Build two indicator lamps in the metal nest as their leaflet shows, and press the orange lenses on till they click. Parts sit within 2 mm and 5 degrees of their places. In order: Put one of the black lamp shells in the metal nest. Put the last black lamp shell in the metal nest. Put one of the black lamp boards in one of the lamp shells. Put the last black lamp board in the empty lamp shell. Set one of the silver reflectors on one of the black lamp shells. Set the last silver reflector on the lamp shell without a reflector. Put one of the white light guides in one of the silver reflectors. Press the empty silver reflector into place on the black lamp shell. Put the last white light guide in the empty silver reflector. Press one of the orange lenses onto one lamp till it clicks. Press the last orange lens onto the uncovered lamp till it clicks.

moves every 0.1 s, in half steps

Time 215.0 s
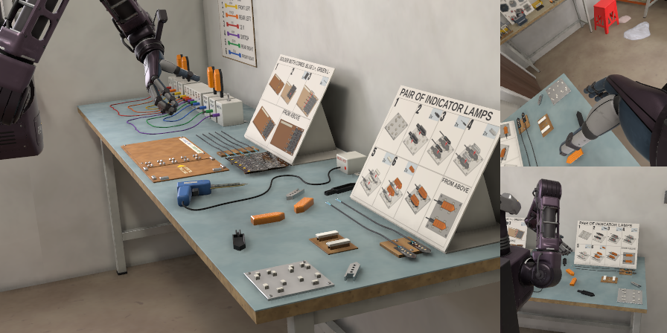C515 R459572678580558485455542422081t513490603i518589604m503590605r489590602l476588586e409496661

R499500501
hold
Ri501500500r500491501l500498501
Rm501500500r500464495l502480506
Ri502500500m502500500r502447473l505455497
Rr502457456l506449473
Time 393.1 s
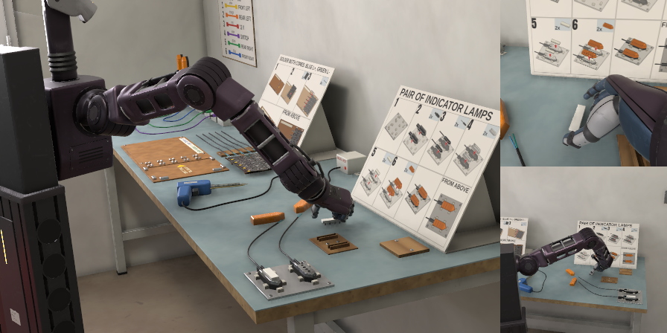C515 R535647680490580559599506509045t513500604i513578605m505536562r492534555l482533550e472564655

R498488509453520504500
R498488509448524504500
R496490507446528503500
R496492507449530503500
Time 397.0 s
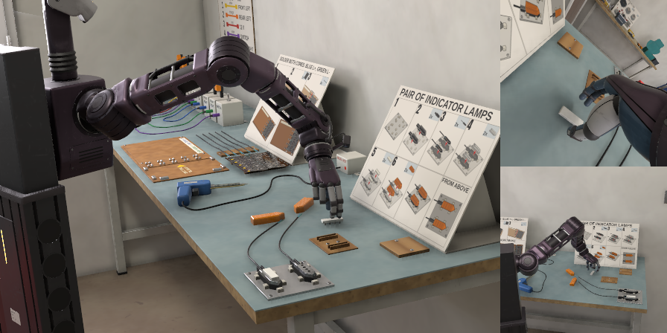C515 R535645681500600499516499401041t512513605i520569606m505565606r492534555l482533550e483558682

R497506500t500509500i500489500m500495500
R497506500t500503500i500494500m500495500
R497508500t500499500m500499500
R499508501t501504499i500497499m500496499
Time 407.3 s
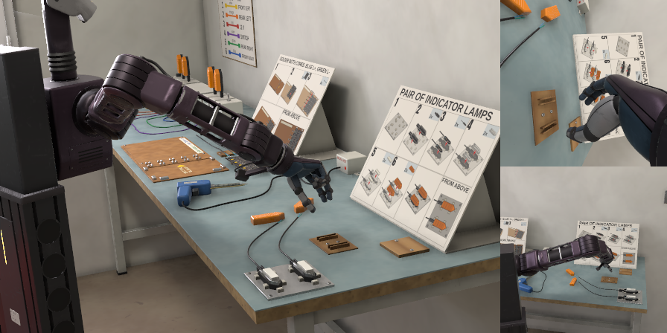C515 R525630653547586479551493586048t512509604i520569605m505570605r491534556l482533550e438557634

R477500600482444511500
R466500598488446519500
R456500597493450526500
R444504592499454534500e534482528
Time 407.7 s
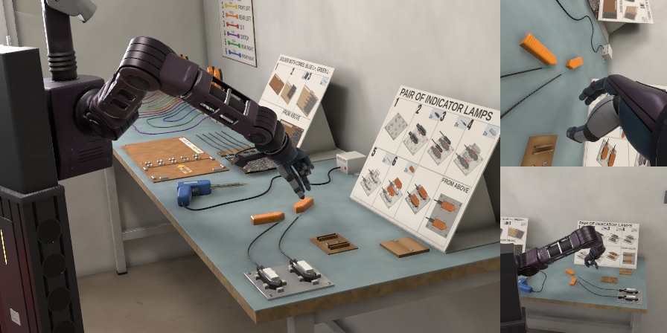C515 R517630675540591489513506599048t512509604i520569605m505570605r491534556l482533550e445550641

R434510592502458542500e538494526
R435516579504464544500
R440524564504468544500
R452534548504472538500
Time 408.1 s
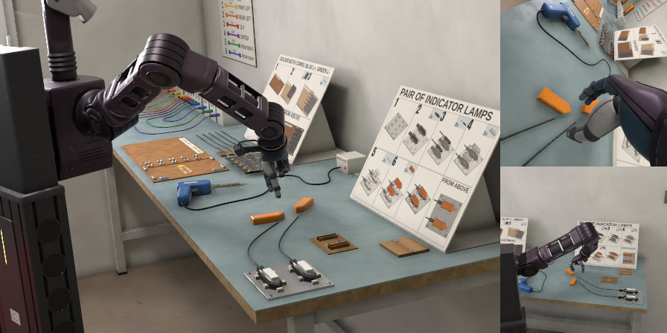C515 R503635691512599498484504599048t512509604i520569605m505570605r491534556l482533550e454550646

R462542533505476531500
R477540520504484520500
R489534509500490508500
R496520504
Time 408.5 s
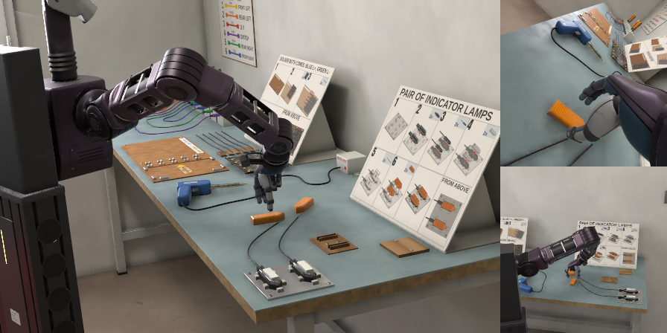C515 R498643694500600500473500596048t512509604i520569605m505570605r491534556l482533550e461558648

hold
R499498501500500500500
hold
R499500501t500505500i500495500m500495500
R499510501
R499518501t500505500i500495500m500495500
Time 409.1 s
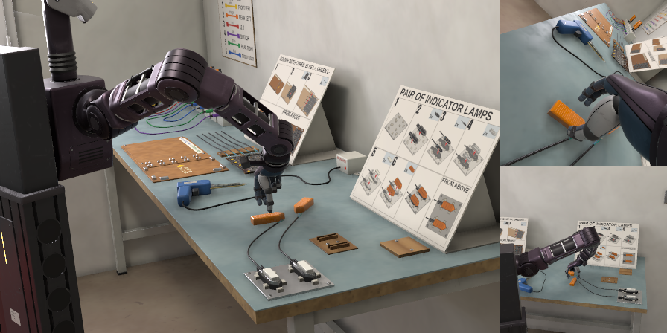C515 R498644694500600500473500596041t512512604i520566606m505566606r491534556l482533550e462559648

R499522501t500504500i500495500m500495500
R499522501t500504500i500495500m500495500
R499520501t500504500i500494500m500495500
R499516501t500504500i500494500m500495500
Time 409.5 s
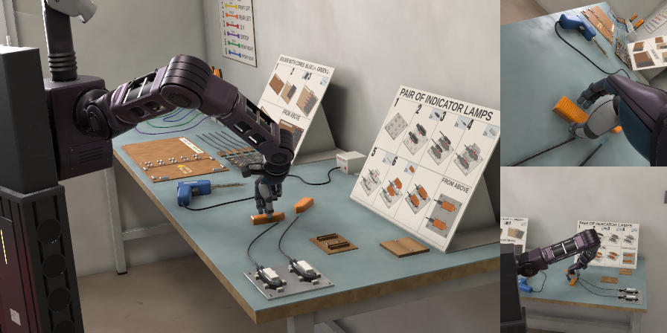C515 R498649694500600500473500596031t512517604i520560606m505560605r491534556l482533550e463562648

R499510501t500504500i500494500m500495500
R499506501t500504500i500494500m500495500
Rt500502500i500498500m500494500
Ri500498500m500499500
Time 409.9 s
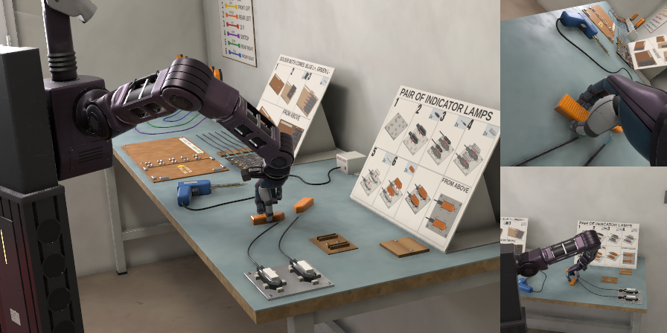C515 R498650694500600500473500596024t512519605i520555606m505555606r491534556l482533550e464563648

Rt501508498i499495498m500497498r500500499
Rt502516496i499492497m500494497r500500497l501500498
R500498500t502519494i499490496m500491496
R500492500i499490497
R500474500r500500498l501500498
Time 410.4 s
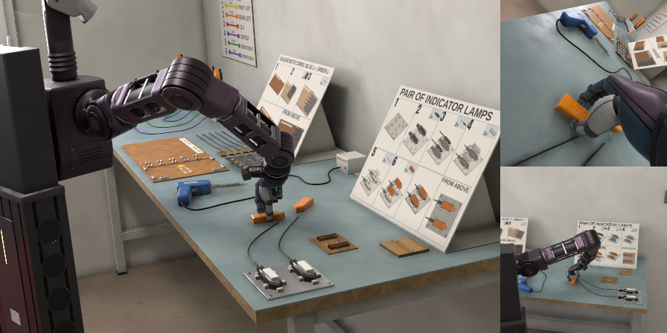C515 R498649694500600500473500596021t513521604i520554605m506555605r492534553l482533548e464563648

R504454496500504500500r500500498
R517434478498512490500r500500498l500500498
R532426459497520479500
R544436435495530466500r500500498l500500498
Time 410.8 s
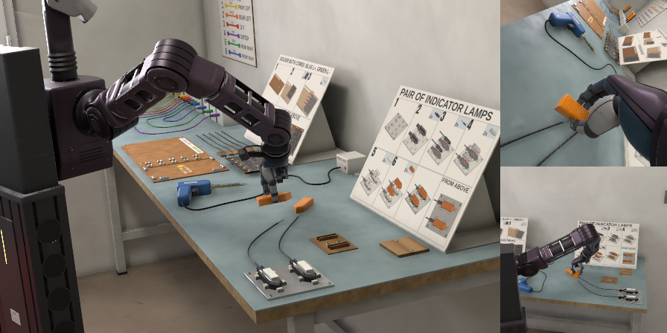C515 R502637689508600499481503598021t513521604i520554605m506555605r492534551l482533546e457553647

R552454415493536456500
R548474404493540454500
R544486397493542456500r500501498l500501499
R534496396498548463500
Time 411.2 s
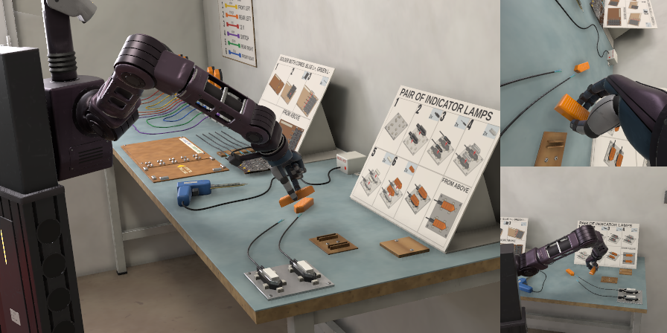C515 R514630668537592488513508599021t513521604i520554605m506555605r492534549l482533544e443549641

R523500400503554470500
R511500397509556478500
R500500395513558485500
R488500396517558496500
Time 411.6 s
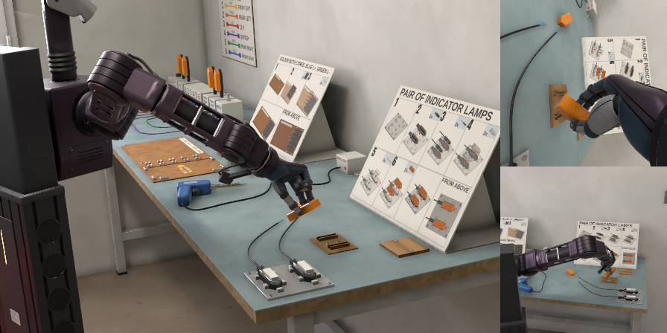C515 R517630641544586475557495582021t513521604i520554605m506555605r492534548l482534544e432555633

R479500398520554505500
R466502391524548516500e483502495
R454506389527542527500e500498500
R452512401529536531500
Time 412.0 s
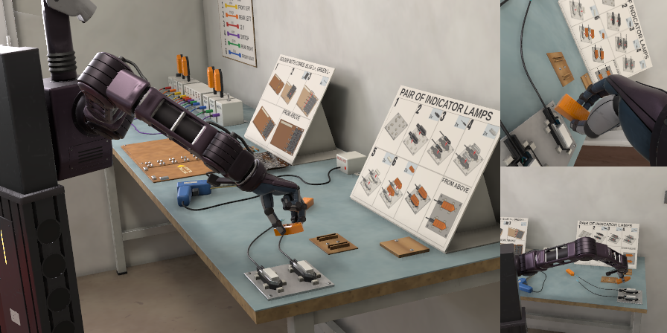C515 R508631617522596481583492556021t513521604i520554605m506555605r492534548l482534544e427556632

R453520418530534529500
R461526438527528527500
R469530456523522523500
R482534476514516515500
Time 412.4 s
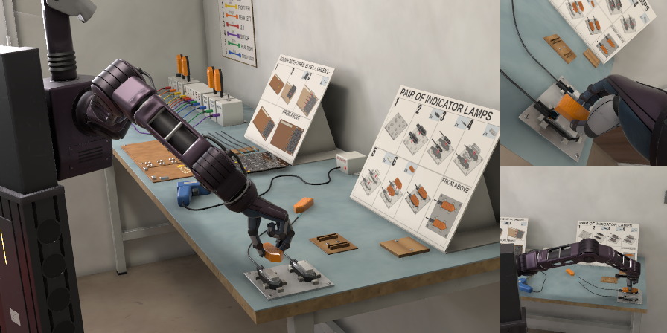C515 R499638605502600498593499537021t513521604i520554605m506555605r492534548l482534544e433560632

R491532489507512507500
R496520499503506503500
hold
hold
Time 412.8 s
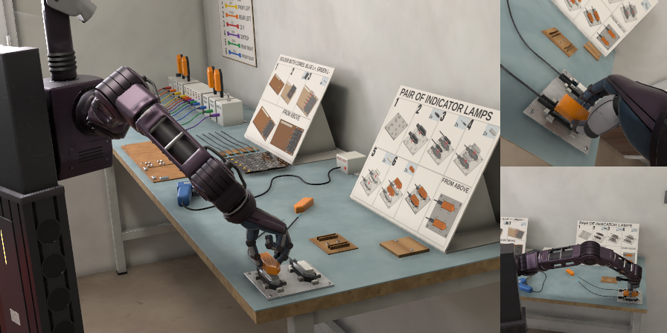C515 R499641604500600501594500534021t513521604i520554605m506555605r492534548l482534544e435563631

hold
hold
R500502503
R501506501
R503510503
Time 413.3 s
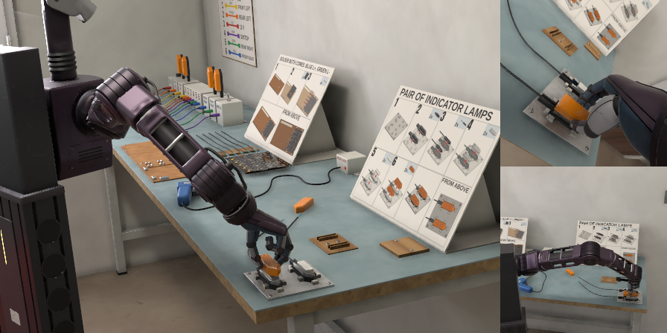C515 R499642604500600500594500534021t513521604i520554605m506555605r492534548l482534544e435564631

R500510503
R500508503499500499500
R500508503
R500508503
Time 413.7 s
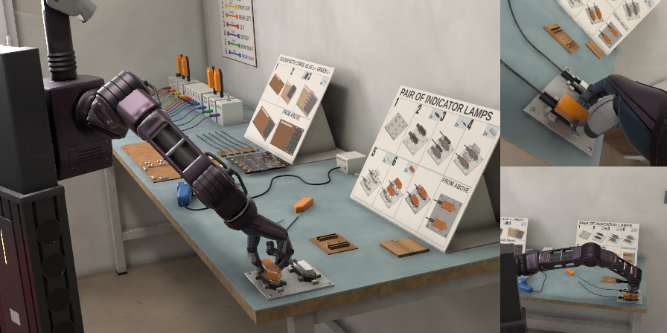C515 R499645604501600500594499534021t513521604i520554605m506555605r492534548l482534544e435565631

R500506503
R500506503
R500504503
R500502503
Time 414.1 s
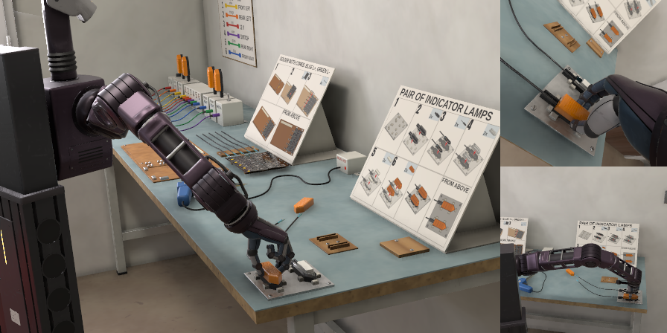C515 R499646604501600500594499534021t513521604i520554605m506555605r492534548l482534544e435566630

hold
hold
Rt503521494i498488497m499489496r500501499l500501499
R499504504t504532487i497482494m499484493
R499508504t504533486i497482493m499484492
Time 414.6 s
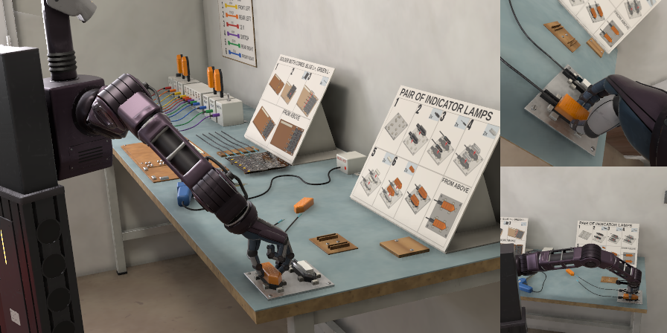C515 R499646604501600500594499534020t513521604i520554606m505554605r492535547l482535543e435566630

R500510503t505535484i497481492m499483492r499501500
R500514503
R500516503
R500518503
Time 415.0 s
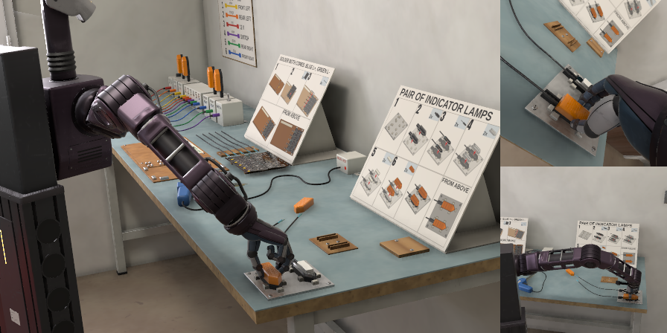C515 R499647604501600500594499534020t512522604i519554605m505554605r491536547l482535543e436567630

R500518503
hold
R500512503
R500508503
R500504503
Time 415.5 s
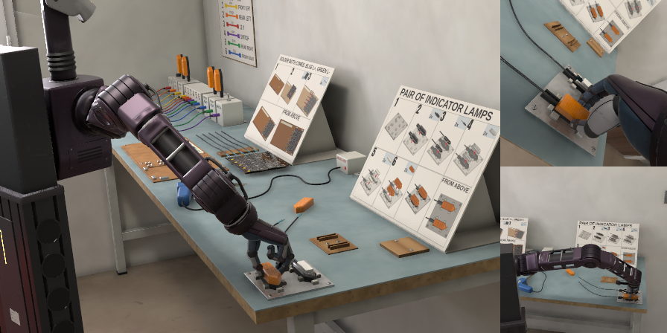C515 R499647604501600500594499534020t513521604i519554605m505554605r491536547l482535543e436567630

R500502503
hold
hold
Rt504537482i498480492m500482491r500500499
R500508503t505539481i498479491m500481491
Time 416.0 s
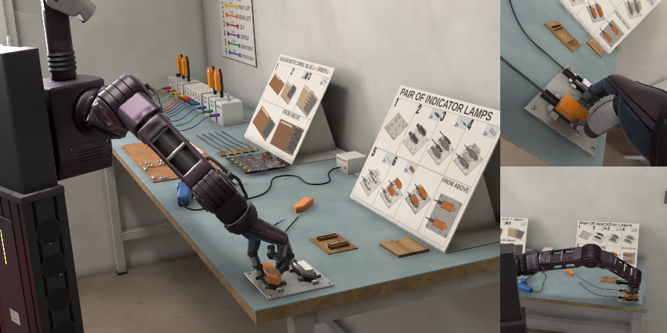C515 R499646604501600500594499534020t513521604i519554605m505554605r491536547l482535543e436567630

R499512504t505539480
R497514506m494481491
R497518506
R497520506501498501500
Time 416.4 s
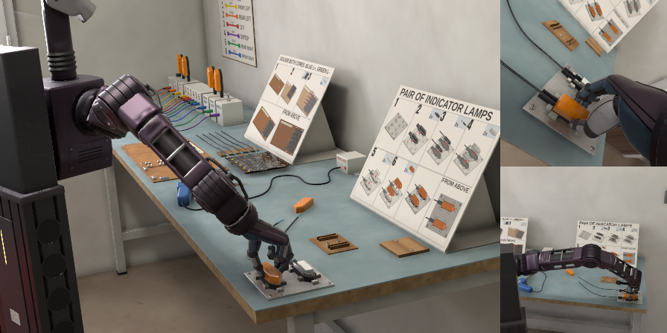C515 R499647604501600500595499533019t514521604i526552605m510553604r491536547l482535543e436567630

R497520506i491482492m495482491
R497520506
hold
R497520506
hold
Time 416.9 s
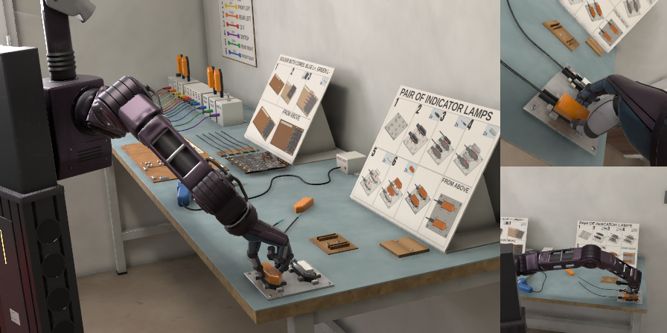C515 R499647604501600500595499533019t513521604i524552605m509553604r491536547l482535543e436568630

hold
R497514506t504537483i493482493m495483493
R497506506t503532487i493485495m495486494r500501499l500501499
R497502506t502524493i494489497m496490497
